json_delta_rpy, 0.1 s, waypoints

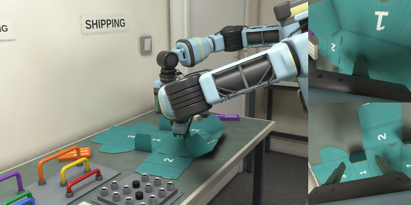R 587 -114 898, 0 0 -100, -100 1 0, 88. L 474 -22 817, 1 -51 -86, 0 86 -51, 0. Base. Camera 104 1054 1265, 41 -87 -26, -91 -42 -4

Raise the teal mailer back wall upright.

{"right": {"position": {"x": 0.3, "y": -1.2, "z": 0.3}, "rotation": {"roll": 0.0, "pitch": 0.0, "yaw": 0.5}}, "left": {"position": {"x": -2.9, "y": 1.6, "z": -6.0}, "rotation": {"roll": 0.5, "pitch": 0.6, "yaw": -0.2}}, "base": {"forward": 0.0, "left": 0.2, "turn_left": 0.0}}
